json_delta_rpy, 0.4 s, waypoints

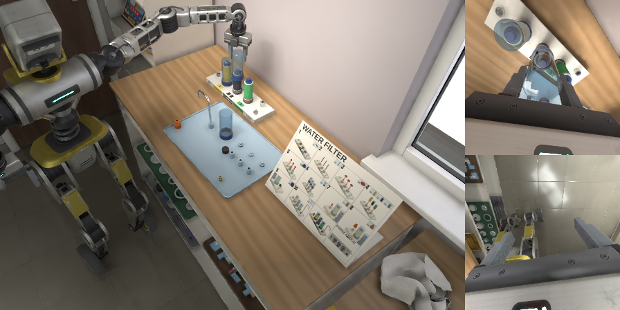R 288 -283 298, 0 0 -100, 0 -100 0, 110. L 213 742 224, 0 0 -100, 96 29 0, 55. Base. Camera 1129 -305 1111, -45 50 -74, 74 67 0

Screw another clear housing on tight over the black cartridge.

{"right": {"position": {"x": -0.2, "y": -0.2, "z": 0.0}}, "left": {"position": {"x": -0.4, "y": 0.1, "z": -60.6}, "rotation": {"roll": 0.0, "pitch": -0.1, "yaw": 0.0}, "grip": 0.41}}
